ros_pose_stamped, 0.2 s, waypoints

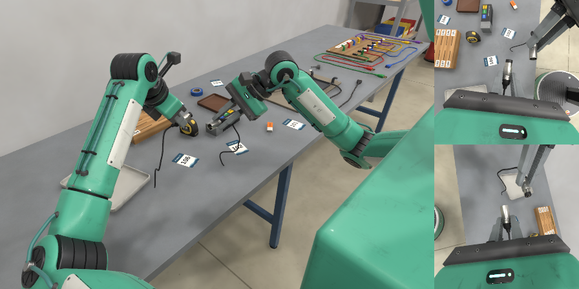R 584 -162 243, 48 54 -69, 83 -1 56, 18. L 642 -68 264, 13 -54 -83, -99 0 -15, 18. Base. Camera 98 307 663, 59 -55 -59, -69 -72 -2
right_pose: {position: {x: 0.5843, y: -0.1617, z: 0.2430}, orientation: {x: 0.593, y: 0.704, z: 0.391, w: 0.012}}
right_gripper: {position: 0.0181}
left_pose: {position: {x: 0.6417, y: -0.0680, z: 0.2639}, orientation: {x: 0.661, y: -0.692, z: 0.250, w: 0.145}}
left_gripper: {position: 0.0181}
base: {forward: 0.0000, left: 0.0000, turn_left: 0.000}

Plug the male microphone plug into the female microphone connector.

right_pose: {position: {x: 0.5971, y: -0.1657, z: 0.2470}, orientation: {x: 0.540, y: 0.687, z: 0.467, w: 0.137}}
right_gripper: {position: 0.0004}
left_pose: {position: {x: 0.6275, y: -0.0627, z: 0.2599}, orientation: {x: 0.689, y: -0.678, z: 0.157, w: 0.205}}
left_gripper: {position: 0.0000}
base: {forward: 0.0002, left: -0.0002, turn_left: 0.000}
